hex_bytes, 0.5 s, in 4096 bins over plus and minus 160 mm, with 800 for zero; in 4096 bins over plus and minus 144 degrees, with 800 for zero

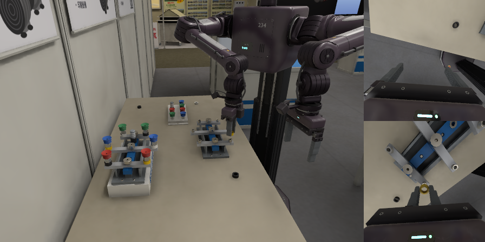R 198 502 927, 0 100 0, 58 0 82, 24. L 358 419 663, 0 100 0, -20 0 98, 110. Base. Camera 609, -1 44 90, 100 2 0

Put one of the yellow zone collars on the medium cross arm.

8027FC975800800800FFF800800800800800800000800800800
